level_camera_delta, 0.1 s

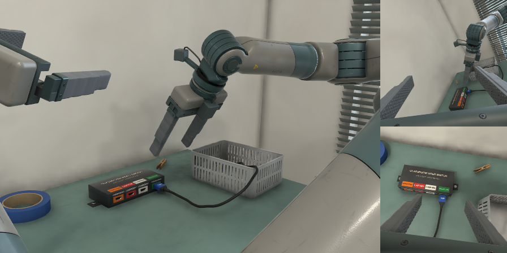R -37 262 878, -40 84 38, 69 0 72, 90. L -179 45 545, 25 7 97, 90 35 -26, 128. Camera 395, 0 24 97, 100 -2 0

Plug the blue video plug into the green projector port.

R501497499500500500500 L500500500500500500500
